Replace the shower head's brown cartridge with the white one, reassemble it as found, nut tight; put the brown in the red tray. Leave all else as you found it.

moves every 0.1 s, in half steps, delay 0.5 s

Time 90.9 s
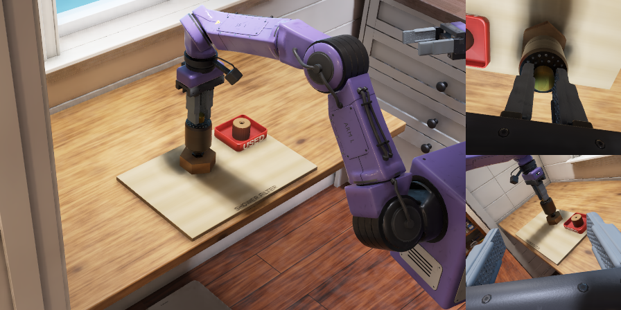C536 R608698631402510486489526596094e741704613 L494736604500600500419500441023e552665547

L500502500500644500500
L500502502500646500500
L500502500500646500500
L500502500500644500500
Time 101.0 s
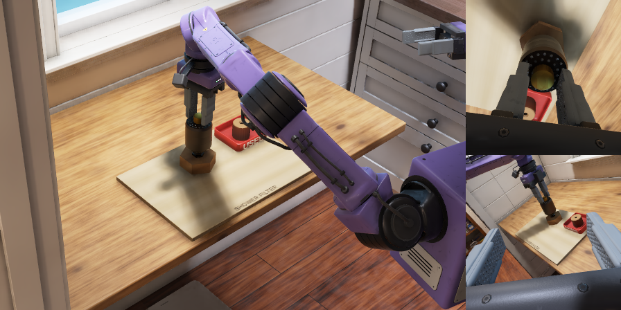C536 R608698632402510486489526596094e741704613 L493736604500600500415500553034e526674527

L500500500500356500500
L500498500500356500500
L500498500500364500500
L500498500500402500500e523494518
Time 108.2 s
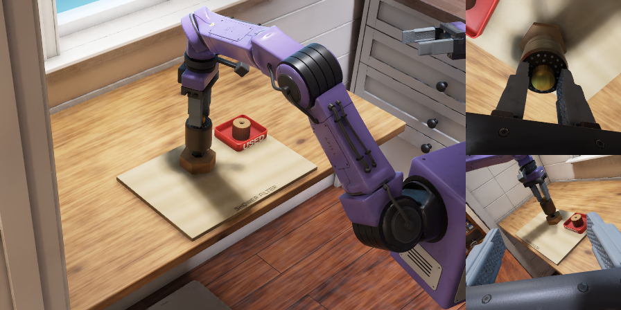C536 R607698631402510486489526596094e741704613 L493736604500600500474500403034e541665536

L500500500500504500479
L500500500500512500500
L500502500500548500500
L500502500500590500500
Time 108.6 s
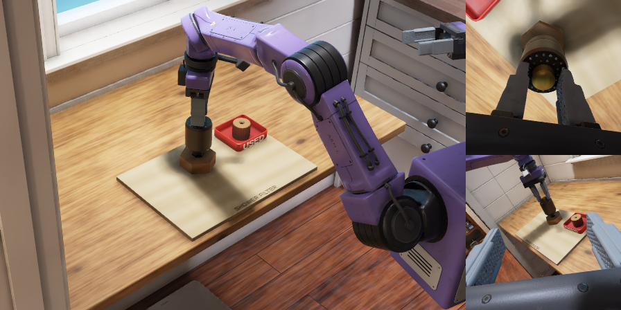C536 R607698631402510486489526596094e741704613 L493736604500600500488500401034e543665538

L500502500500624500500
L500502500500640500500
L500502500500644498500e454522465
L500502500500644498500
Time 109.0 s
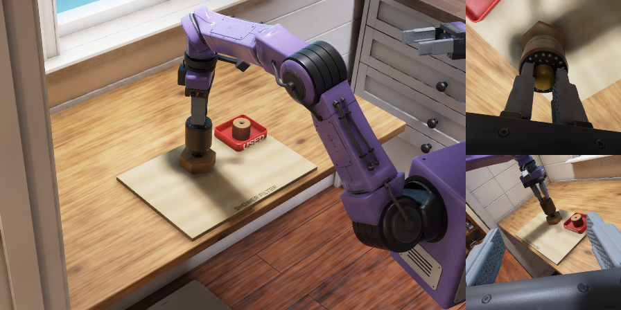C536 R608698631402510486489526596094e741704613 L494736604500600500485500401024e542665538

L500502500500644498500
L500502498500644498500
L500502498500646500500
L500502500500646500500e459534475
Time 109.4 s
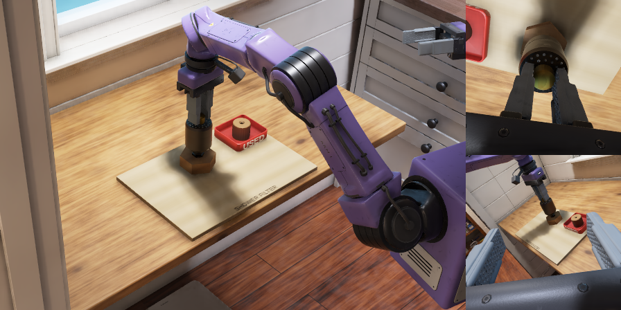C536 R608698631402510486489526596094e741704613 L494736604500600500426499433024e538666534

L500502500500646500500
L500502500500644498500
L500502500500644498500
L500502500500644498500
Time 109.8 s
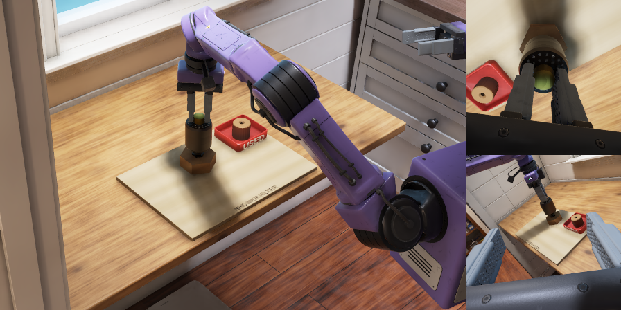C536 R608698631402510486489526596094e741704613 L494736604500600500400500510024e531670530

L500502500500644498500
L500502500500644498500e472540489
L500502498500644500500
L500502498500646500500
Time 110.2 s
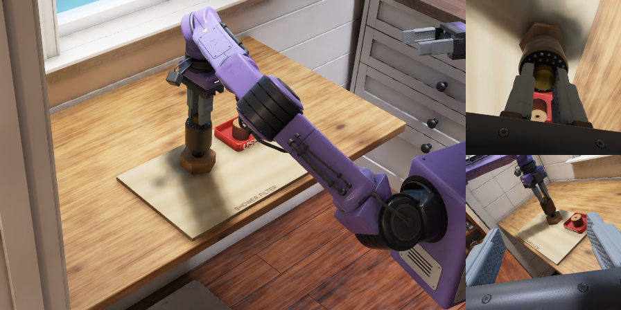C536 R608698631402510486489526596094e741704613 L494736604499600500441500581024e524676526

L500502498500646500500
L500502500500646500500
L500502500500644500500e482536499
L500502500500644500500
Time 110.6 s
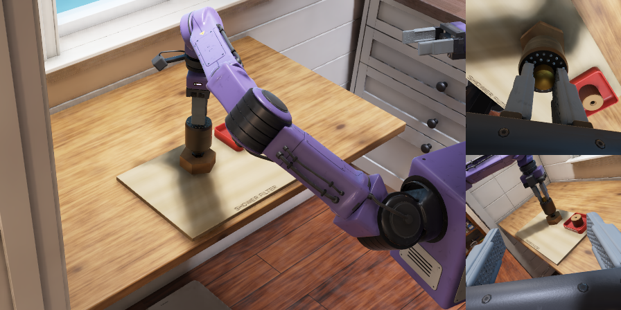C536 R608698631402510486489526596094e741704613 L494736604500600500530500595024e518683524

L500502500500644500500
L500502500500638500500
L500502500500598500500
L500502500500554500500
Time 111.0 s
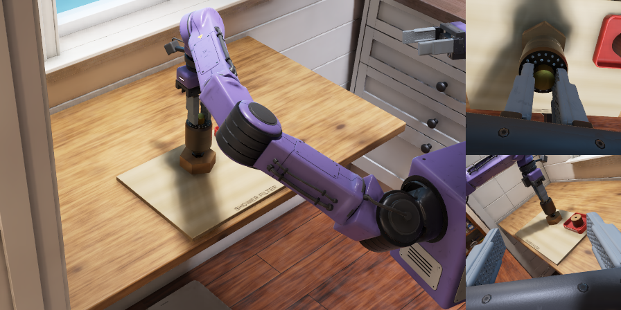C536 R608698631402510486489526596094e741704613 L494736604500600500591500541024e515688523

hold
hold
hold
L500502500500496500510
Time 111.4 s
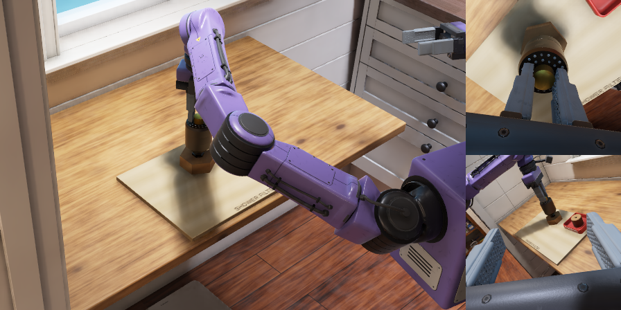C536 R608698631402510486489526596094e741704613 L494736604500600500596500472024e514692523

L500502500500488500500
L500500500500450500500
L500498500500410500500e506484501
L500498500500376500500
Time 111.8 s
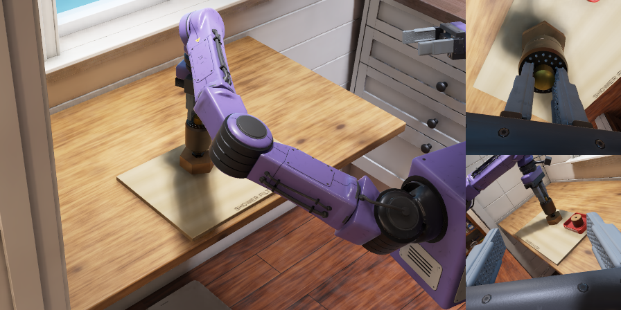C536 R608698631402510486489526596094e741704613 L494736604500600500591500458024e513694523

L500500500500362500500
L500500500500356500500
L500500500500354500500e515470504
L502498500500354500500
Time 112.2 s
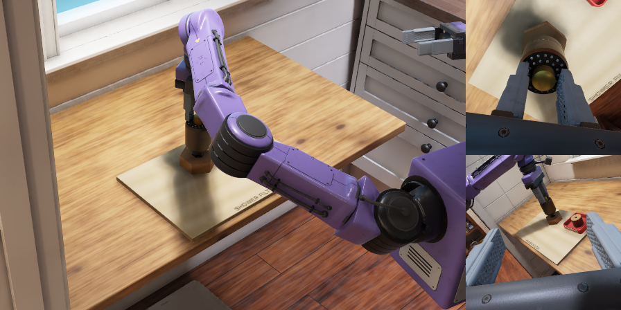C536 R607698631402510486489526596094e741704613 L493737604500600500596500471034e513693523

L500498500500356500500
L500500500500356500500
L500500500500356500500e522468508
L500500500500356500500
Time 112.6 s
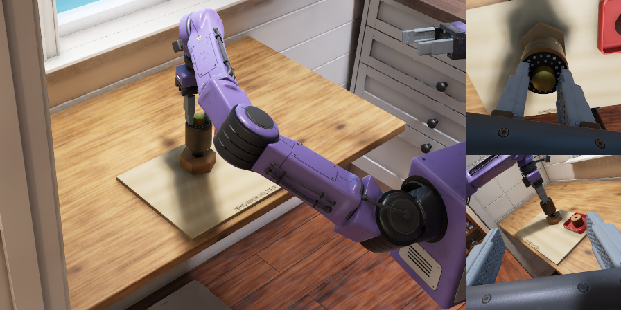C536 R607698631402510486489526596094e741704613 L494737604500600500582500557034e516687523

L500498500500356500500
L500498500500354500500
L500498500500354500500e531466515
L500498500500356500500
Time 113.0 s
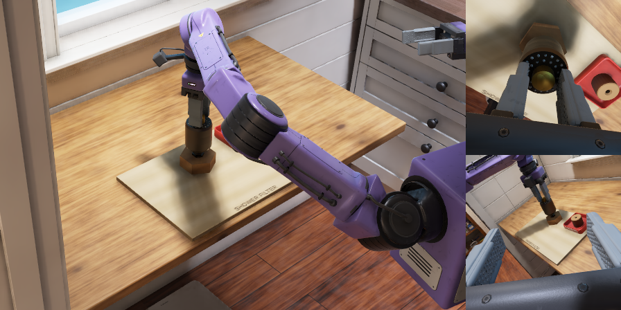C536 R607698631402510486489526596094e741704613 L494737604500600500524500597034e518683524

L500500500500356500500
L500500500500356498500
L500500500500356500500e536470522
L500498500500356500500
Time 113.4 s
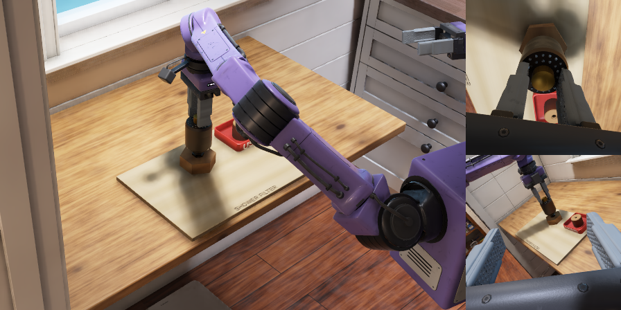C536 R607698631402510486489526596094e741704613 L494737604500600500444500583034e523677525

L502498500500356500500
L500500498500356500500
L500500500500356500500
L500500500500356500500
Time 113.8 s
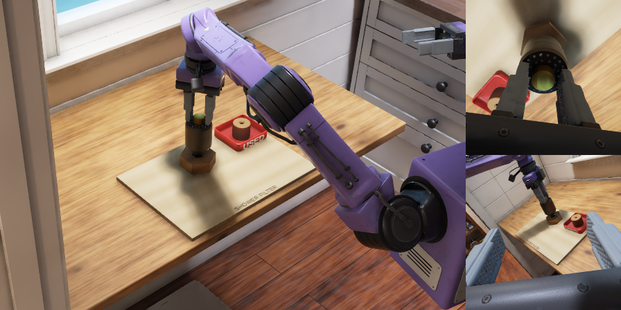C536 R607698631402510486489526596094e741704613 L494737604500600500401500514034e529672528

L500498500500362500500e537488528
L500498500500402500500
L500500500500446500500
hold
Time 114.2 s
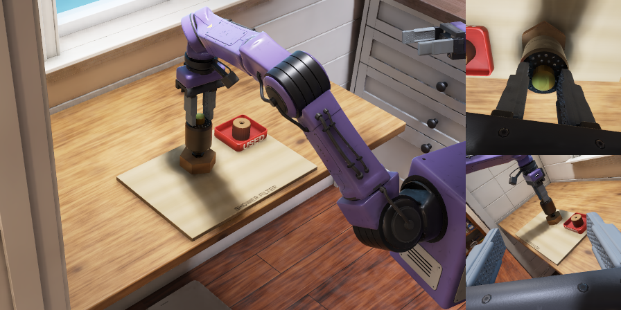C536 R608698631402510486489526596094e741704613 L494737604500600500430500428034e537666534

hold
L500500498
hold
L500498498500502500479
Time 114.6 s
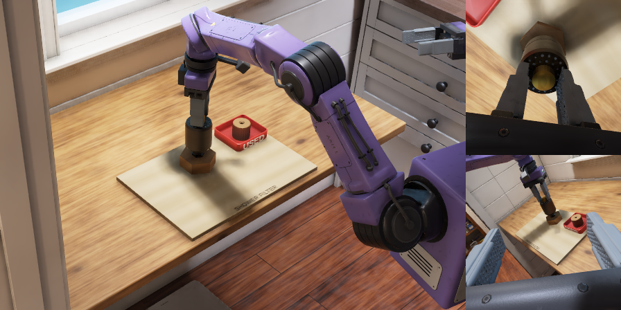C536 R608698631402510486489526596094e741704613 L494736604500600500486500401034e542665538

L500500500500504500500
L500500500500528500500
L500500500500570500500
L500500500500610500500
L500500500500634500500
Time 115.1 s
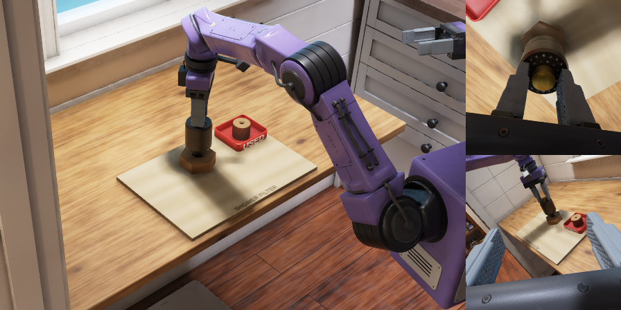C536 R608698631402510486489526596094e741704613 L494737604500600500488500401034e542665538

L500500500500642498500
L500500500500644498500e454524467
L500500500500644498500
L500500500500644500500
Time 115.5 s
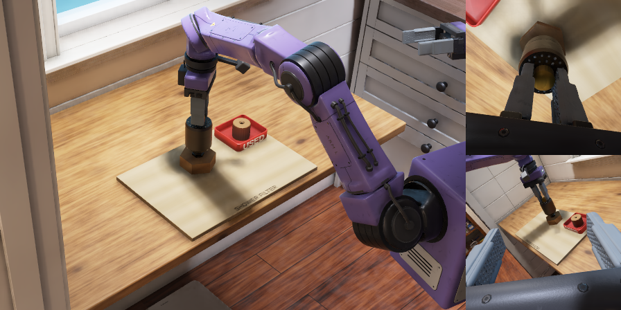C536 R608698631402510486489526596094e741704613 L494737604500600500475500403024e541665537

L500500500502644498500
L500500500502644498500
L500500500500644498500e460536478
L502500500500644500500
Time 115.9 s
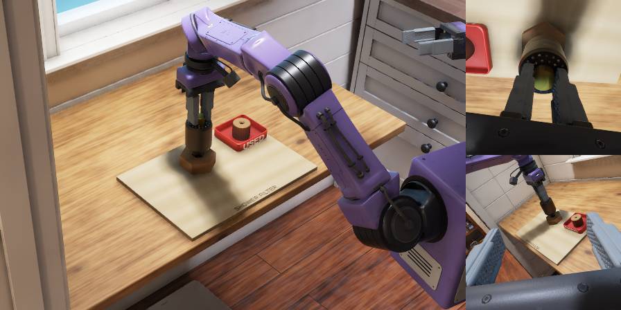C536 R608698631402510486489526596094e741704613 L494737604500600500413499450024e535668532

L502500500500644500500
L502500500500644500500
L500500500500646498500
L500500498500646498500e472540489
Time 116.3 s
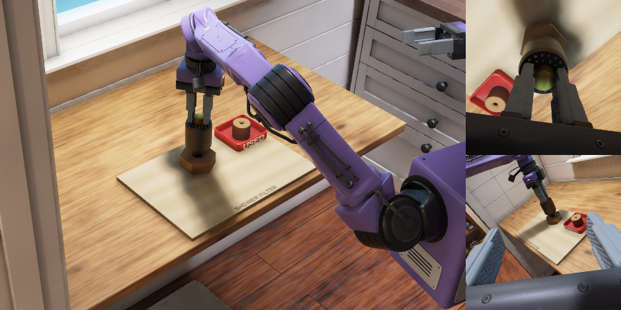C536 R608698631402510486489526596094e741704613 L494737604500600500405500530024e528672528

L500500498500644498500
L500500498500644500500
L500500498500644500500
L500500500500646500500
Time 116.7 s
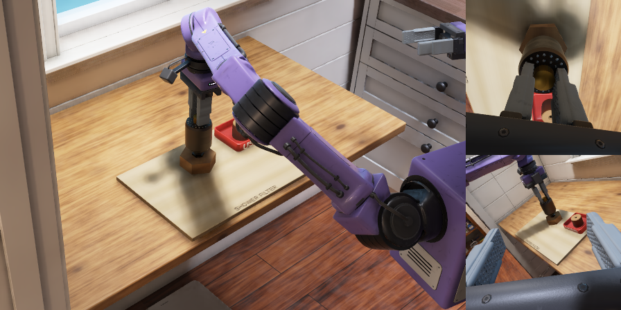C536 R607698631402510486489526596094e741703613 L494737604499600500458500591024e522678525

L500500500500644500500e481536497
L500500500500644500500
L500500500500644500500
L500500500500646500500
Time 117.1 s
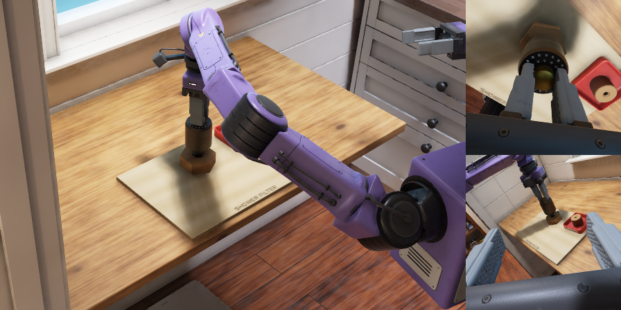C536 R607698632402510486489526596094e741704613 L494737604500600500540500592024e518684524

L500500500500622500500
L500500498500578500500
L500500498500536500500
hold
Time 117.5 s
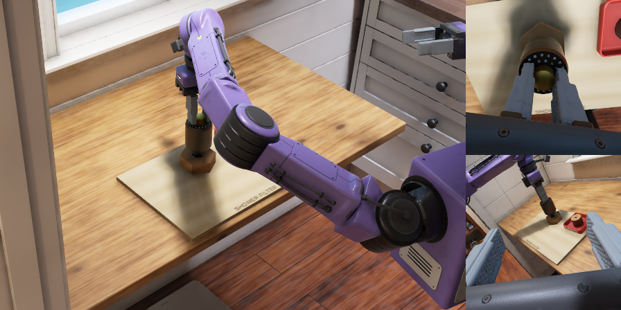C536 R607698631402510486489526596094e741704613 L494737604500600500595500533024e515690523

hold
hold
L500500500500502500520
hold
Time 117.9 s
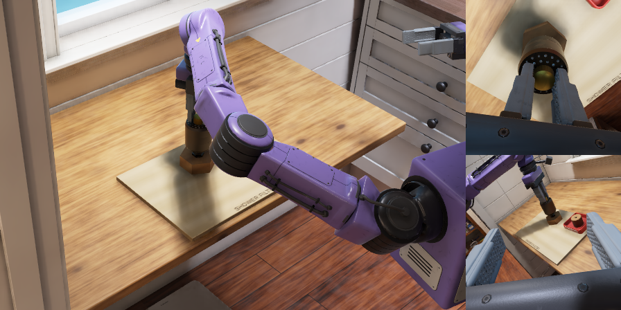C536 R608698631402510486489526596094e741704613 L494737604500600500593500462024e513693523

hold
hold
L502498500
L502486500
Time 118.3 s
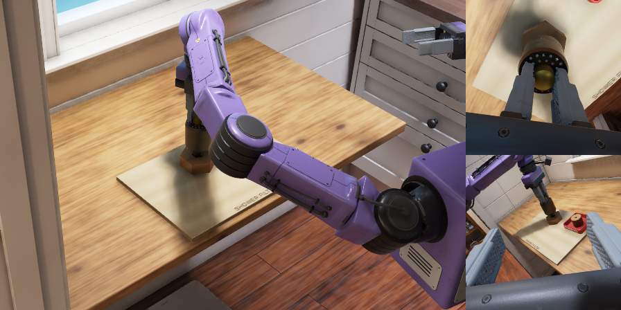C536 R608698631402510486489526596094e741704613 L494737604500600500592500460024e513694523

L502470500502498502515
L504446497509490507500
L509430490516482513520e500482462
L519424479523474518500e495486438
L527428467528472520515
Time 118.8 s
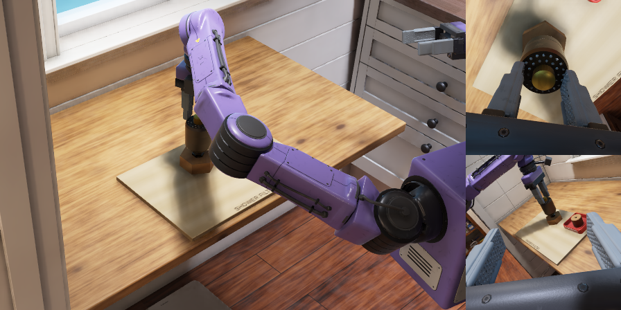C536 R608698631402510486489526596094e741704613 L494737604500600500591500459044e513694523

L537438457530470519500
L541448454529472517507
L539460457525476514500
L532472464518482509500
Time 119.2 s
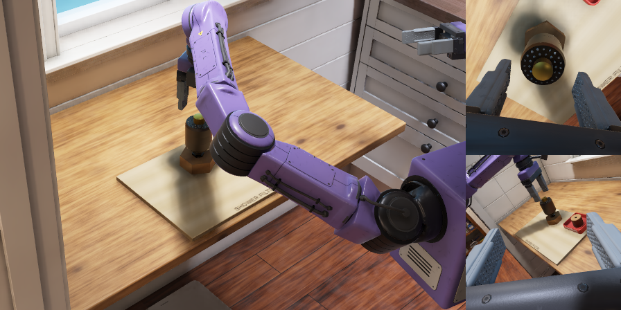C536 R607698632402510486489526596094e741704613 L494730604497600504593504463072e514691521

L521486478511490504500
hold
hold
hold
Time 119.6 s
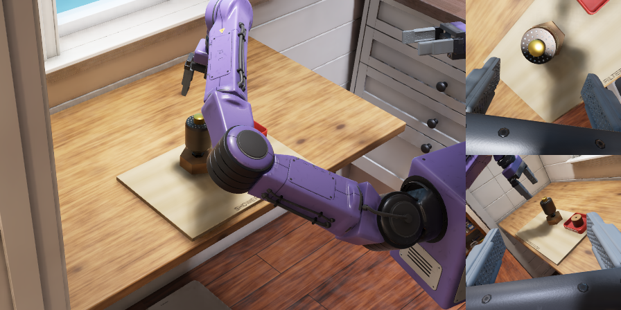C536 R608698631402510486489526596094e741704613 L499718598483597519596520481094e512690507

hold
hold
hold
hold
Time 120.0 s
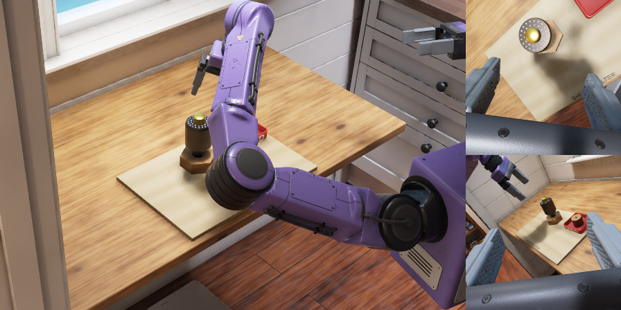C536 R608698631402510486489526596094e741704613 L504715593477594526596526491094e512692500

hold
hold
hold
hold
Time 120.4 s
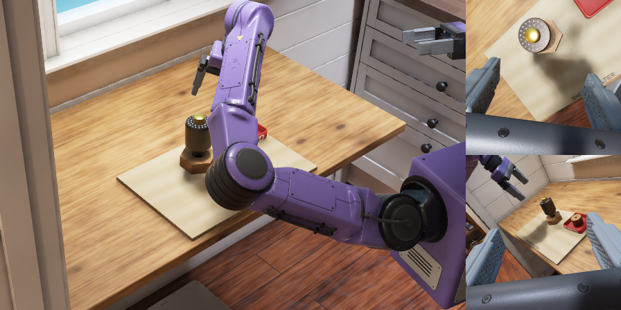C536 R608698631402510486489526596094e741704613 L504715593478594526596525491094e512692500

hold
hold
hold
hold
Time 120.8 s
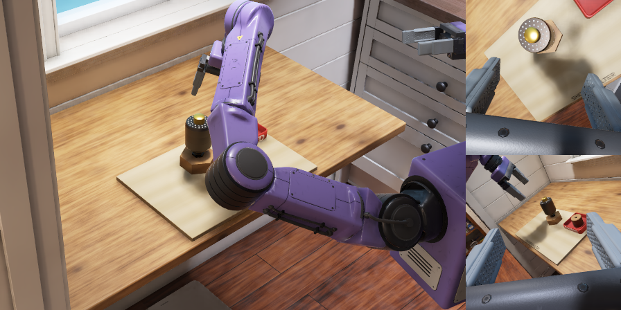C536 R607698631402510486489526596094e741704613 L504715593478594526596525491094e512692500

done
